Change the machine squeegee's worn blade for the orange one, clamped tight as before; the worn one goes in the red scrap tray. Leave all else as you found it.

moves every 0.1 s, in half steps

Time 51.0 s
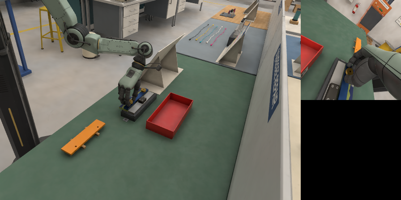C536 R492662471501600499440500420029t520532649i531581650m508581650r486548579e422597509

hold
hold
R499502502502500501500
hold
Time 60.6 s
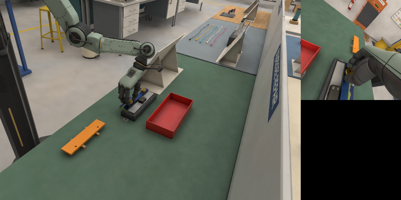C536 R492662472500600500433500425023t520534649i530576651m508576650r487549580e424596509

R500500500500498500500t499500499i500493499m500494499
R500502500500496500500t500505499i500497499m500498499
R500502500500492500500t501509497i500497498m500497498r500500498
R501500503500484500500t501514497i499496499m499496498r500500496
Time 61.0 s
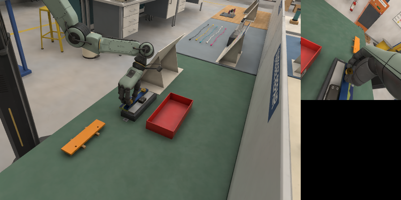C536 R492662471500600500437500422021t520535649i531574650m508575650r487549579e423597509

R499500502500472500500i499496499
R500500500500452500500r500500496
R498500499501430498500i499495498m500495498r500500497
R498500499501418498500r500500497
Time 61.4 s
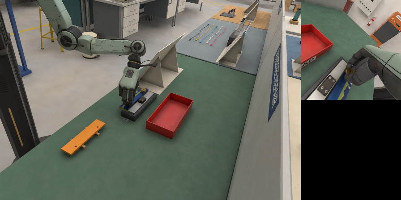C536 R492662472500600501468501405019t521536649i531574650m507575650r487549574e412602511

R498500499498416499500t499511497r500501497
R498500499498420499500
R498500499499424497500r500501497
R499500497499430497500
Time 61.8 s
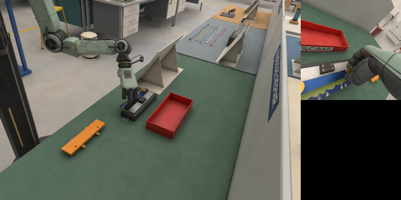C536 R492662472499600500529500404019t521536649i531574650m508575650r486550571e394608512

R499500497501434498500r500501497
R501500498501436498500
R501500498499440497500
R501498498501444498500t498511497r500501499
